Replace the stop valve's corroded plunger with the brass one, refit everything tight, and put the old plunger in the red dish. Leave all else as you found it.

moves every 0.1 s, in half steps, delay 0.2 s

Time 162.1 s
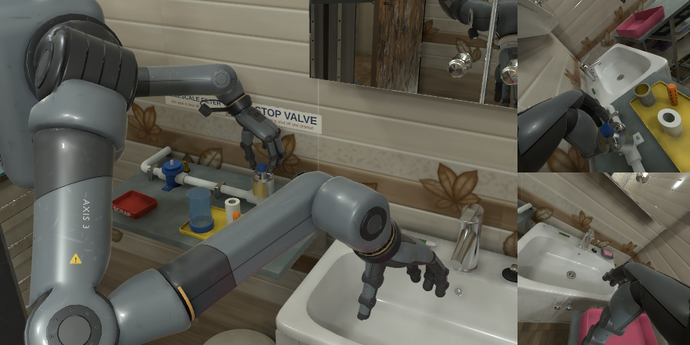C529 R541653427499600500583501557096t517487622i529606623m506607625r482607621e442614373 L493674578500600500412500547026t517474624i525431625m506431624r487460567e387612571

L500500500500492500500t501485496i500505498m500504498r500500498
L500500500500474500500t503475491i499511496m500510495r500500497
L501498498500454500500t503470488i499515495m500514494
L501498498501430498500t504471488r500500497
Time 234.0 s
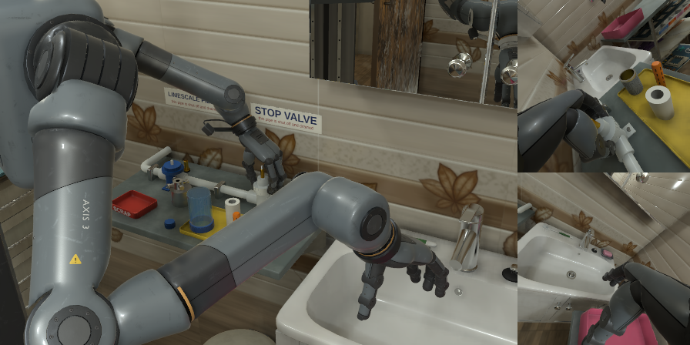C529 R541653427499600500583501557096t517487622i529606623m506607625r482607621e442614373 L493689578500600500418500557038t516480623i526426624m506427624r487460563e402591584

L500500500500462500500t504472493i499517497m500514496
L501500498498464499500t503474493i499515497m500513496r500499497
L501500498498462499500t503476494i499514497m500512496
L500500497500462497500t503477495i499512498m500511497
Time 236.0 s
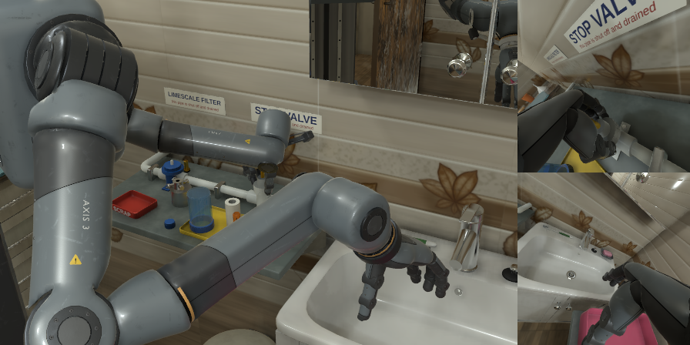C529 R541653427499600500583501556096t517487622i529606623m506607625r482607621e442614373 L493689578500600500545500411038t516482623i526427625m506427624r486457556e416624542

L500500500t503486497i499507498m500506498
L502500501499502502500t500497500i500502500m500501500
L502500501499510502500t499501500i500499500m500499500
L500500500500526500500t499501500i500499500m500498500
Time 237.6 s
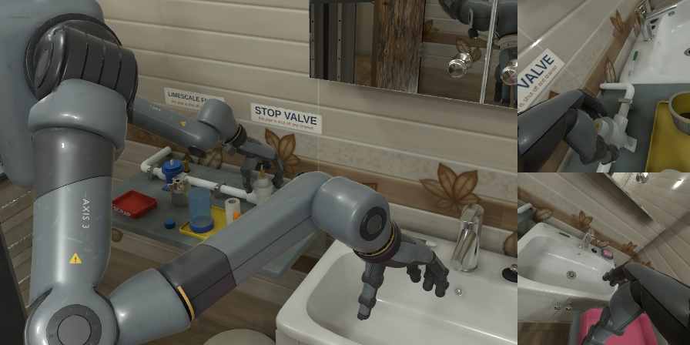C529 R541653427499600500582501557096t517487622i529606623m506607625r482607621e442614373 L493689578500600501404500472055t517489623i527418625m506418625r487460566e385609574

L500498503498550499500e563412540
L501498506499536502500
L501496508502532501500r500500501e553444514
L501496506502532501500e532482502
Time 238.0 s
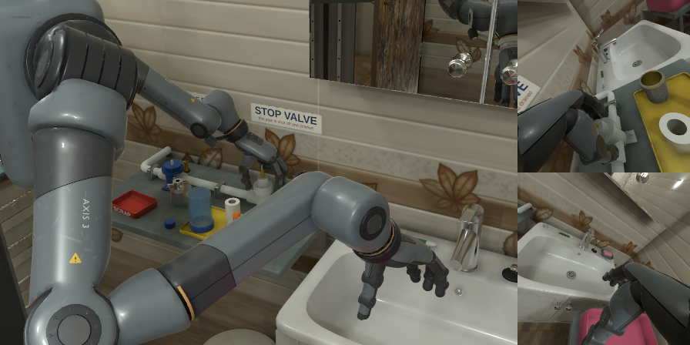C529 R541653427499600500583501556096t517487622i529606623m506607625r482607621e442614373 L493689577501600500402501522054t517489623i527418625m506418625r487460566e396590585

L498498499499534502500
L500500497499536502500e500534487
L500500500500554503500e507554475
L500500500500576503500
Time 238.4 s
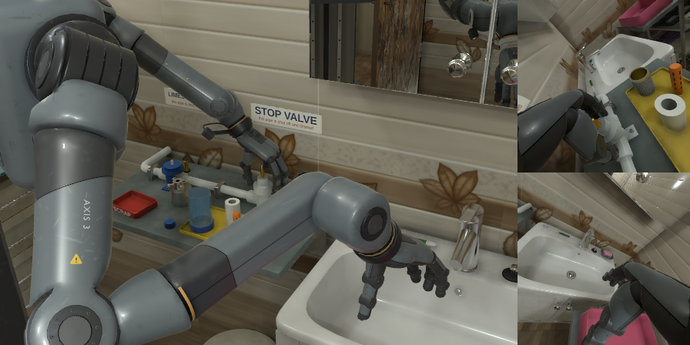C529 R541653427499600500583501556096t517487622i529606623m506607625r482607621e442614373 L493689578500600501411500545054t517489623i527418625m506418625r487460567e403584586

L500500497498568499500
L502500497498534499500
hold
hold
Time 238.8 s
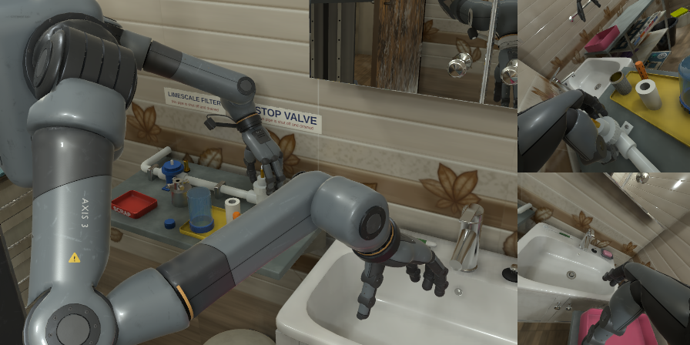C529 R541653427499600500583501557096t517487622i529606623m506607625r482607621e442614373 L493689578501600500441501580054t517489623i527418625m506418625r487460567e408594580

hold
hold
Lt500497500i500503500m500503500
L502500501500498500500t500491500i499508500m500509500
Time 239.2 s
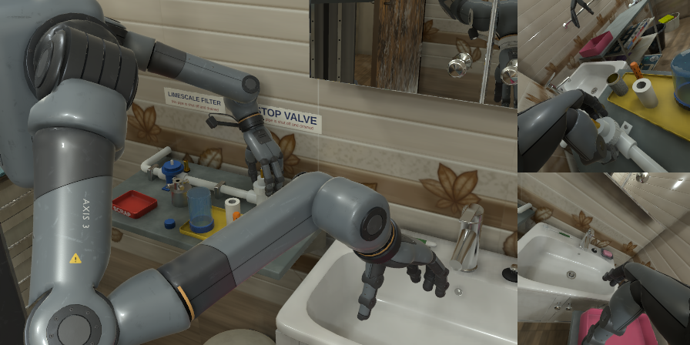C529 R541653427499600500583501556096t517487622i529606623m506607625r482607621e442614373 L493689578501600500444501583054t517489623i527418625m506418625r487460567e409594580

L500500500500496500500t500498500i500501500m500501500
Lt500490499i500504499m500504499r500500498
L497500500500496500500t501479496i499510498m500509497r500500497
L499500502500492500500t503467491i499517497m500517495
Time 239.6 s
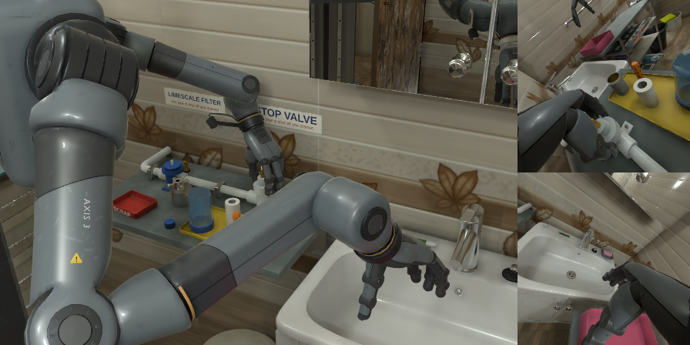C529 R541653427499600500582501557096t517487622i529606623m506607625r482607621e442614373 L493689578501600500442501582044t517484624i526423625m506424625r487460567e409594580

L500500500500474500500t503468491i499517497r500500497
L500500500500458500500t504468490i499518496m500516495r500500497
L500500500500460500500r500500497
L500500500500468500500r500500497e485476516
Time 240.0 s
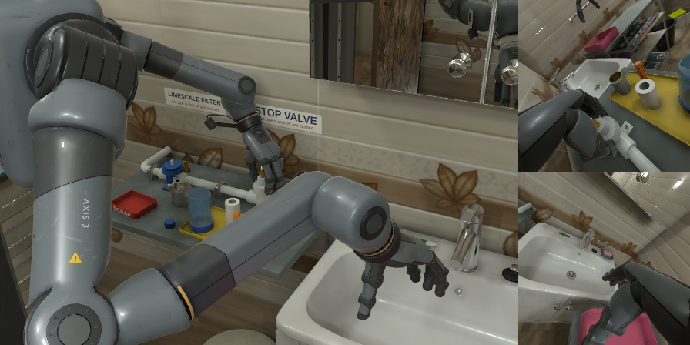C529 R541653427499600500582501557096t517487622i529606623m506607625r482607621e442614373 L493689578500600500434500576038t516480623i526424624m506426624r487460564e406593581

L500500500500472500500i499517497r500500497e496466518
L502500501500472500500t505470491i499516497m500515496
L503500500501472498500t504471491m500514496r500499498e508462512
L502500501501472498500t504473492i499515497m500513496r500499498
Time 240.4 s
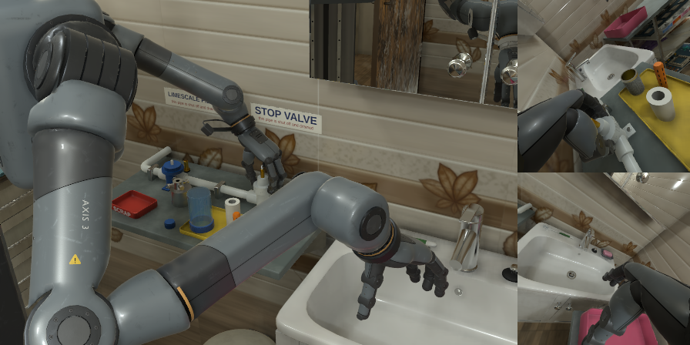C529 R541653427499600500582501557096t517487622i529606623m506607625r482607621e442614373 L493689578500600500415500553038t516479623i526425624m506426624r487460560e402587585

L502500504500472500500t503474493i499514498m500512497e521458509
L500500503500472500500t503475494i499513498m500511497r500499499
L501500498500474500500t503476494r500499499e479512501
L502500497498476499500t502477494i499512497m500510497
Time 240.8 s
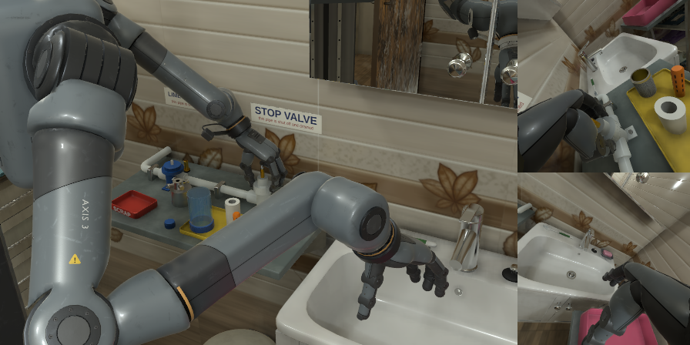C529 R541653427499600500582501557096t517487622i529606623m506607625r482607621e442614373 L493689578500600500407500537038t517480623i526425625m506426624r487459558e405580587

L501502498498476499500t503478495i499511498m500509497r500499499
L500500500500474500500t503479495i499510498
L500500500500474500500t503478495
L501502498500474500500t503477494i499512498m500510497
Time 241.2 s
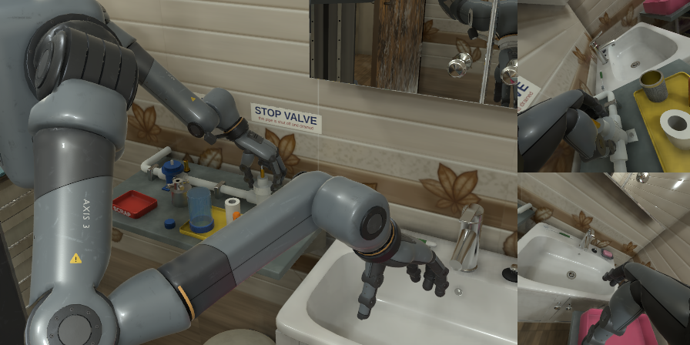C529 R541653428499600500582501557096t517487622i529606623m506607625r482607621e442614373 L493689578500600500402500519038t516480623i526425625m506426624r487458557e398586586

L501500498500474500500t504475494m500511497
L501502498500466500500t504474493i499513498
L502502497500436500500i499513497
L501502498500408500500e477588436
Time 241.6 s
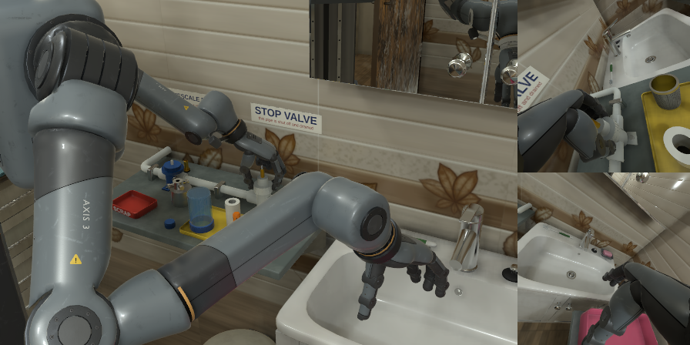C529 R541653427499600500582501557096t517487622i529606623m506607625r482607621e442614373 L493688578500600500400500496038t516480623i526425625m506426624r486458556e389599581

L501502498501396498500
L503502500503394500500e526570431
L502500501502396501500
L502500501500396500500
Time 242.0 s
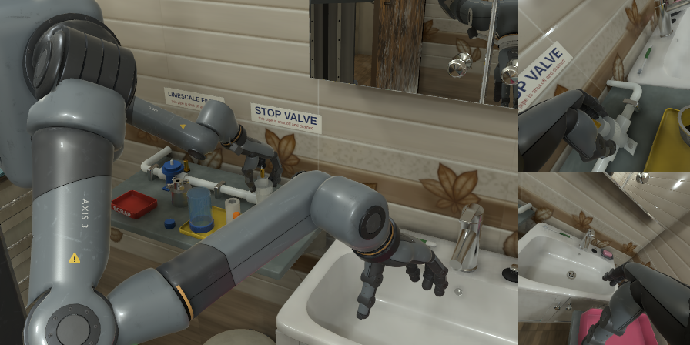C529 R541653427499600500582501557096t517487622i529606623m506607625r482607621e442614373 L492688578500600500419500441038t516480623i526425624m506427624r486458556e386613570

L502500501500394500500
L502500501502396501500e594516436
L502500501502396501500
L500500503502408501500e590488457
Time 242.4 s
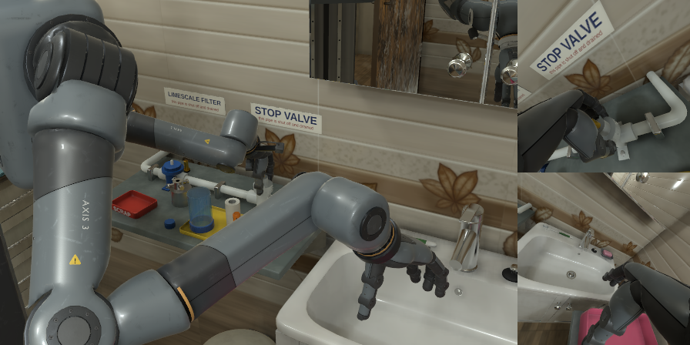C529 R541653427499600500583501556096t517487622i529606623m506607625r482607621e442614373 L492688578501600499485500401038t516481623i526425624m506427624r486458556e399623555

R500500503 L499500502500448503500
L499500502499484502500
hold
hold
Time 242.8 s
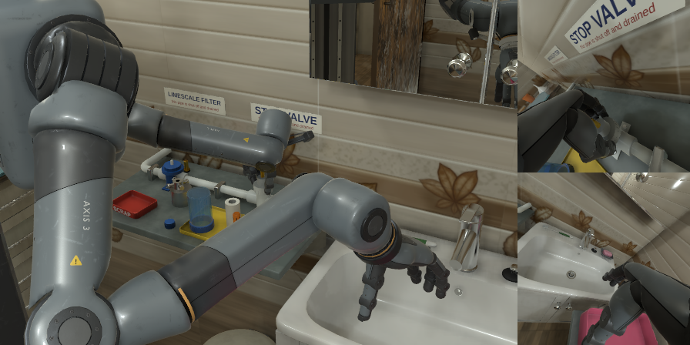C529 R541653427499600500583501556096t517487622i529606623m506607625r482607621e442614373 L493688578500600500545501411038t516480623i526425624m506427624r486458556e416622546

L499500502502502501500t503483497i499508499m500507498
L500500503502506501500t500496500i500502500m500502500
L500500503499522502500t499501500i500499500m500499500
L500500503499542502500t499501500i500499500m500498500
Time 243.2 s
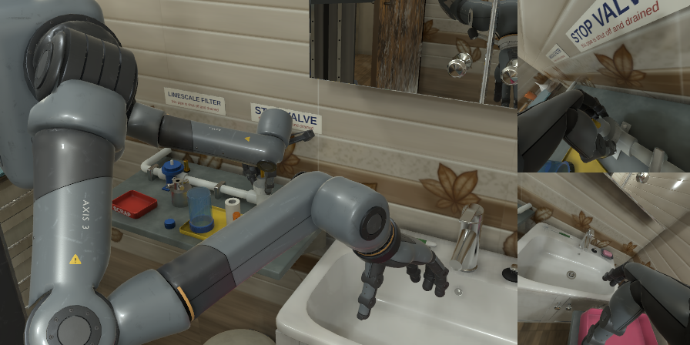C529 R541653427499600500583501556096t517487622i529606623m506607625r482607621e442614373 L492688578500600500546500411038t516481623i526425624m506427624r486458556e416622546

L500502503499570502500t500501500i500498500m500498500e434502545
L499502502499594502500t500501500i500497500m500497500
L496502499499606502500t500506500i501493500m500493500r500501503
R498498499 L496502499499608502500t500506499i501495500r500501505e415466568
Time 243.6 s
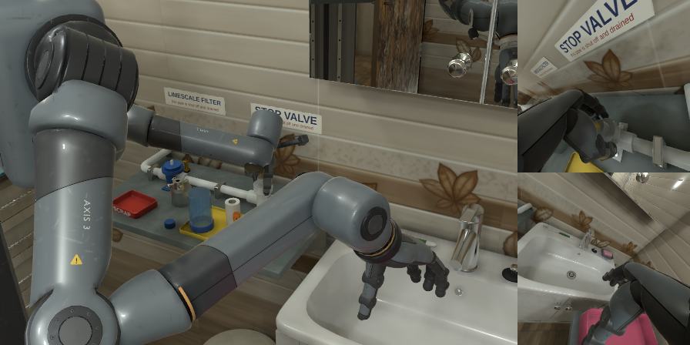C529 R541653427499600500582501557096t517487622i529606623m506607625r482607621e442614373 L493688578500600501516501401044t516484624i526424625m506425625r486458556e408623551

L498502499500608500500r500500506
L500502497497608500500t501501500r500501506e445442569
L500502497497606500500r500501505
L500498500497604500500r500501504
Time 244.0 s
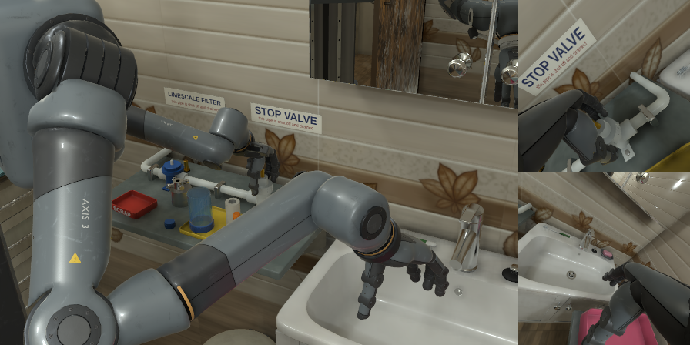C529 R541653427499600500582501557096t517487622i529606623m506607625r482607621e442614373 L493689578500600501432501427056t516490623i527418625m506418625r487458561e388614570

L500498500497594500500t500499500e517412562
L502498501498580499500
L500498503498568499500
L499498504500548500500
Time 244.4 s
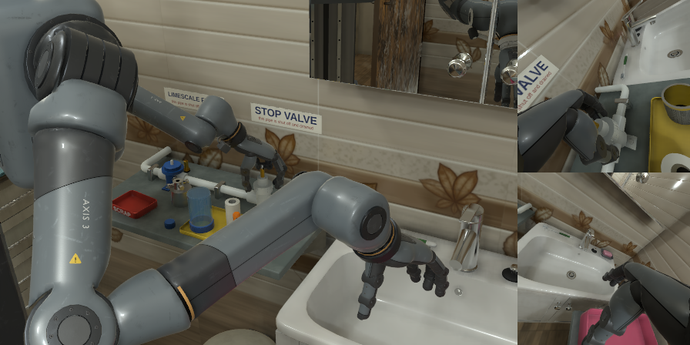C529 R541653427499600500582501557096t517487622i529606623m506607625r482607621e442614373 L493689577500600501401500485055t517489624i527418625m506418625r487459566e388601580

L499498507500528500500
L499498502499520502500
L500500490497520500500e573432504
L502502491497520500500e599418491
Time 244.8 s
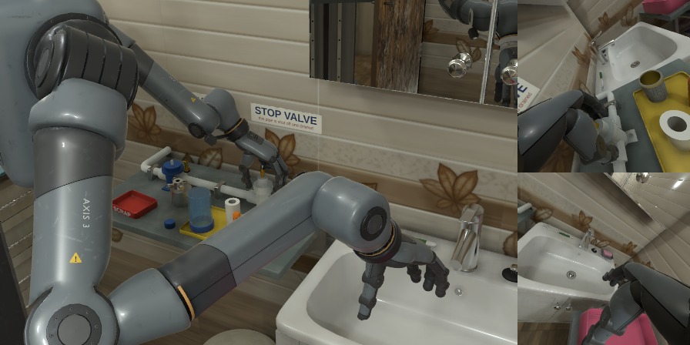C529 R541653427499600500583501556096t517487622i529606623m506607625r482607621e442614373 L493689578501600500403501523055t517489623i527418625m506418625r487459566e399585586

L502498507502516501500e600424480
L498496512502516501500e586440471
L497498508502518501500e562466473
L495498503502520501500e539484480
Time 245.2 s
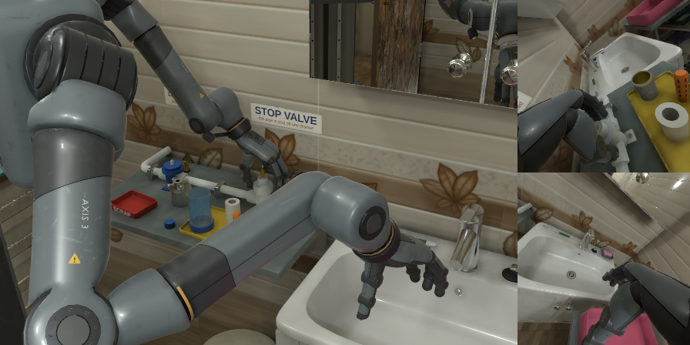C529 R541653427499600500583501556096t517487622i529606623m506607625r482607621e442614373 L493689577501600500407501537055t517489623i527418625m506418625r487459566e418569585

L496500502500520500500
L498502499500526500500e516510490
L501500498500546500500e509526492
L498502499499564502500
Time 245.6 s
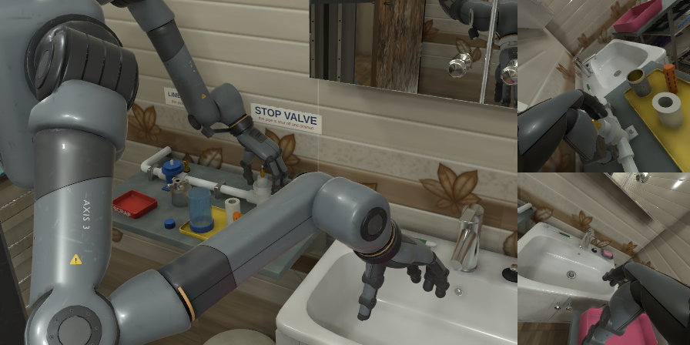C529 R541653427499600500583501556096t517487622i529606623m506607625r482607621e442614373 L493688578501600500413501550055t517489623i527418625m506418625r487459566e428565580

L496504499500560503500
L496502499500532503500
hold
L500498500500502500500
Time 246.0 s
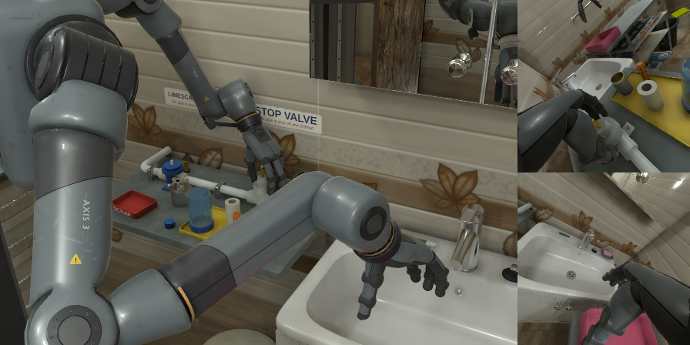C529 R541653427499600500582501557096t517487622i529606623m506607625r482607621e442614373 L493688578501600500440500580055t517489623i527418625m506418625r487459566e431571577

hold
L500500500
Lt500495500i500505500m500505500
L500500500500498500500t500490500i499510500m500510500e491504505
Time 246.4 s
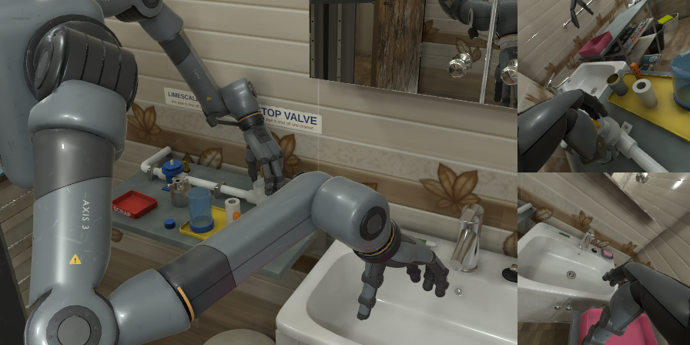C529 R541653427499600500583501557096t517487622i529606623m506607625r482607621e442614373 L493688578500600500444500583055t517489623i527418625m506418625r487459566e431573577

L500500500500496500500t500497500i500502500m500502500e487504507
Lt501487498i500506499m500505498r500500499e488504506
L498500499500496500500t502476495i499510498m500510497r500500497
Lt503467490i499516496m500516495
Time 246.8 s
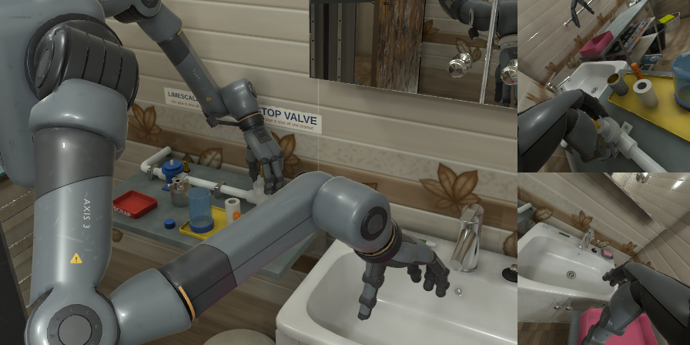C529 R541653427499600500583501557096t517487622i529606623m506607625r482607621e442614373 L493688578500600500443500582043t517483624i526424625m506424625r487459566e429573577

L501500498498488499500t503469491i499516497r500500497e481502511
L501500498500468500500t503468490i499517496m500516495r500500497e459498523
L501500498500446500500i499517497
L503500500500426497500t504468490r500500497
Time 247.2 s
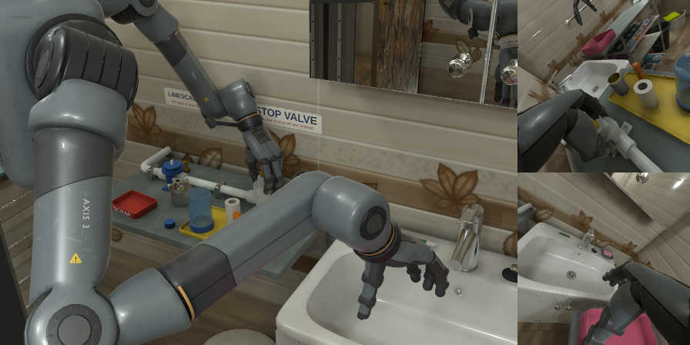C529 R541653427499600500582501557096t517487622i529606623m506607625r482607621e442614373 L492689578500600500439500579038t516480623i526425624m506425624r487459563e427573579

L501502498500414497500i499516497r500500497
L502502497500414500500t505469491i499515497m500515496
L501502498500418500500t505471491i499513497m500514496r500499497e393590497
L500502500500416500500t506473493i499512498m500512497
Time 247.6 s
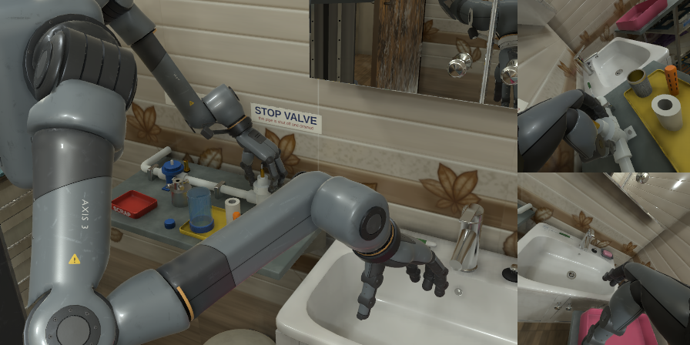C529 R541653427499600500582501557096t517487622i529606623m506607625r482607621e442614373 L492688578501600500407500537038t515480623i526427624m506425624r487459560e411575586

L500502503501406498500t505475494i499511498
L502502501501398498500t505476494i499511498m500511497r500499499e471586459
L502502501501394498500t503477494
L502502501501394498500i499511498e529562454
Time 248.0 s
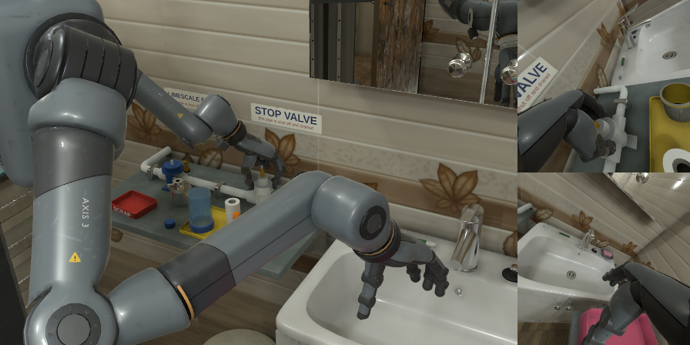C529 R541653427499600500583501556096t517487622i529606623m506607625r482607621e442614373 L493688578499600500404499472038t516480623i526426625m506425624r487458557e393594583

R502500504 L500502503501396498500
R500502503 L500502503503396500500t503476494
L499502502502396501500t503474494i499512498e571544439
L499502502502396501500
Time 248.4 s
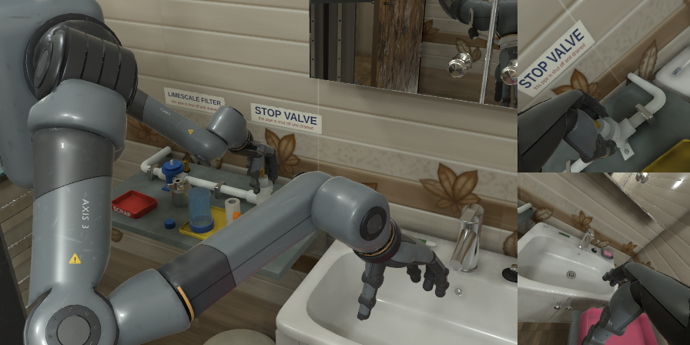C529 R541653427499600500583501556096t517487622i529606623m506607625r482607621e442614373 L493688578500600499453499412039t517481623i526426625m506426624r486457556e397608573

L499500502502396501500
L497500500502420501500
L497502500502462501500
Lt503476494i499511497
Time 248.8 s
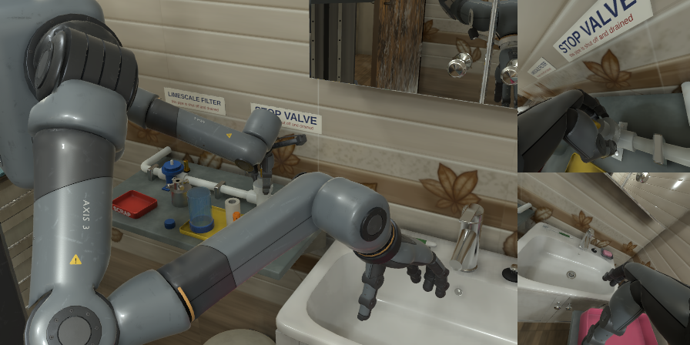C529 R541653427499600500583501556096t517487622i529606623m506607625r482607621e442614373 L493688578500600499531499405039t517481624i526426625m506426624r486457556e413616559

hold
hold
R500498500 L499502502500504500500t501488498i500505499m500505499
L499500502502510501500t499500500i500500501m500500501
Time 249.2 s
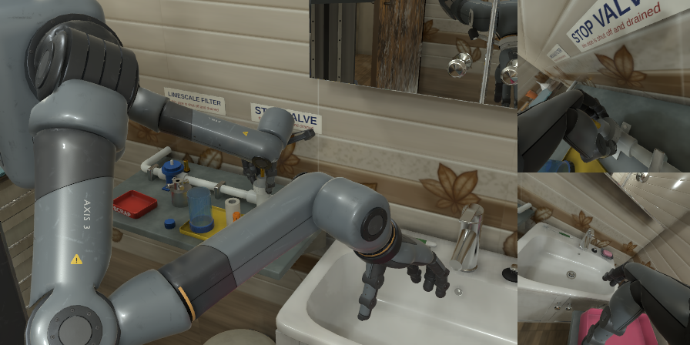C529 R541653427499600500583501556096t517487622i529606623m506607625r482607621e442614373 L493688578500600500547500412039t517481624i526426625m506426624r486457556e417617555

L497500500502524501500t500501500i500499500m500499500e482496519
L499502502500542500500t500501500i500498500m500498500
L499502502499572502500t500501500i500498500m500498499
L498502499499596502500t499502500i500497500m500497500e428478563
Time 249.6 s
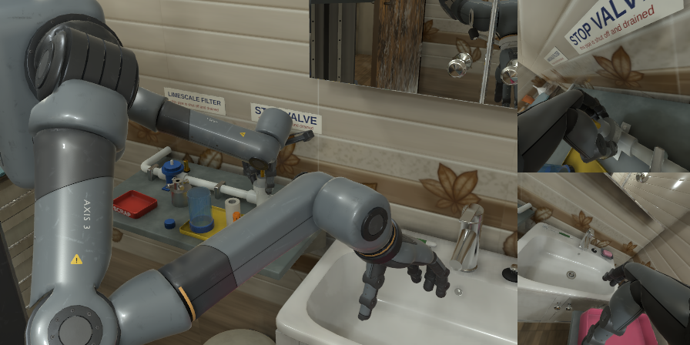C529 R541653427499600500582501557096t517487622i529606623m506607625r482607621e442614373 L493688578500600501540501408042t518483624i526425625m506425625r486457556e415616557

L498502499500606500500t499506500i501494500m500493500r500501504
L498500499500608500500t499506500m500495501r500502506e428454565
L497502498499610502500t499505499m500497500r500503507
L500502497499610502500t499501500m500499500r500501506e451440553
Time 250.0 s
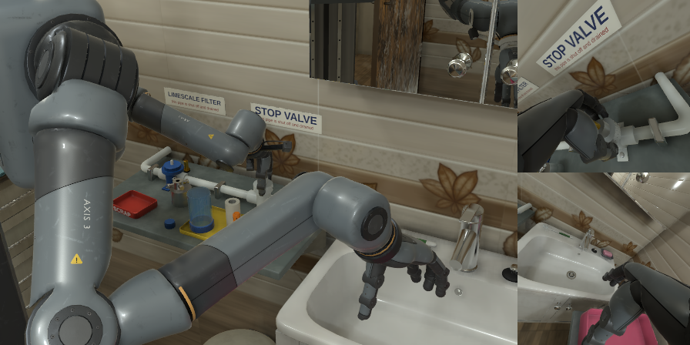C529 R541653427499600500582501557096t517487622i529606623m506607625r482607621e443614373 L493688578500600501477501403048t518486624i526422625m506422624r487458557e402612569

L501500496497608500500t500499500r500500504
L501498496497606500500r500499503e492430542
L500498497498598499500
L500498497498586499500t500499500r500500501
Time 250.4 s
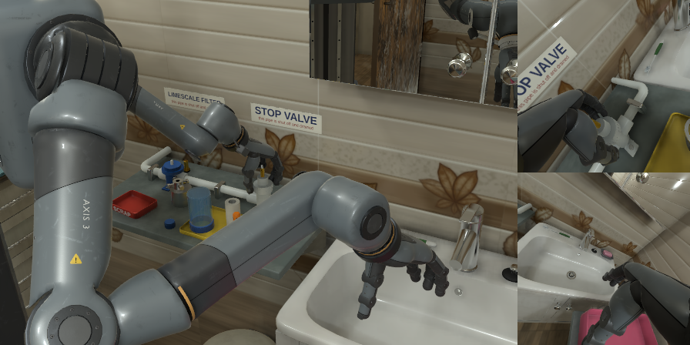C529 R541653427499600500582501557096t517487622i529606623m506607625r482607621e443614373 L493689578499600501414500450056t517490624i527418625m506418625r487460565e392600580

L499500494498580499500
L501498498498574499500
L501496506498568499500e600420493
L501494506500570500500e590456480
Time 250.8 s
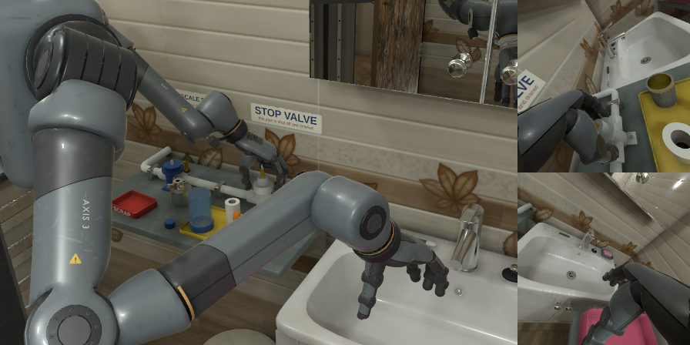C529 R541653427499600500583501556096t517487622i529606623m506607625r482607621e442614373 L493689577500600501401500515055t517489624i527418625m506418625r487460567e401583587

L497496500500586503500e575498470
R497500500 L496498499500590503500e560530466
L491502498499558504500
hold
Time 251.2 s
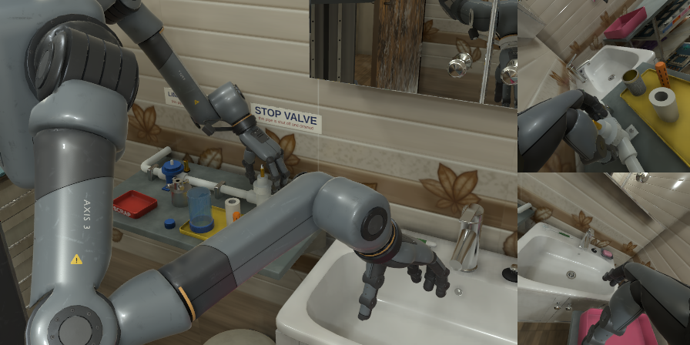C529 R541653427499600500583501556096t517487622i529606623m506607625r482607621e442614373 L494688578502600501425501566055t517489624i527418625m506418625r487460567e420574583

hold
hold
hold
Li500501500m500501500
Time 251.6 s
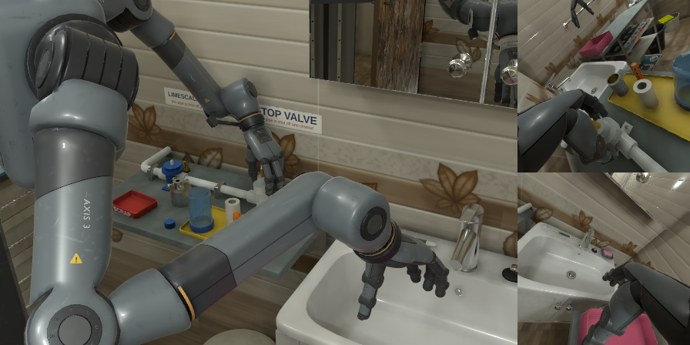C529 R541653427499600500583501557096t517487622i529606623m506607625r482607621e442614373 L493688578500600500443500582055t517489624i527418625m506418625r487460567e424577580

Lt500494500i499506500m500506500
L499500502500498500500t500489500i499511500m500511500e492506504
Lt500491499i500504499m500504499r500500499e486508504
L500500500500496500500t500499500i500501500m500501500r500501500
